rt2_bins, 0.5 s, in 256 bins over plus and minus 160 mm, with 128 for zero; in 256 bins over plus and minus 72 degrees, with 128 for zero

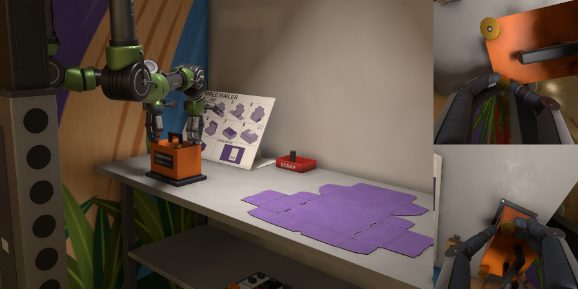R 467 -63 947, 0 0 -100, -87 -50 0, 28, tips 0 -23 145, 12 22 146, -12 22 146. L 381 61 944, 0 0 -100, -29 -96 -1, 12, tips 0 14 143, 12 -17 146, -12 -15 146. Base. Camera -584 -1236 1285, 68 70 -22, 72 -70 1

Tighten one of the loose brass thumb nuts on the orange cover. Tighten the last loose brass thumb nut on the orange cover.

0 127 128 127 128 128 180 194 128 127 129 128 128 128 128 129 128 128 128 128 128 128 128 255 128 128 128 128 128 128 128 128 128 128 128 128
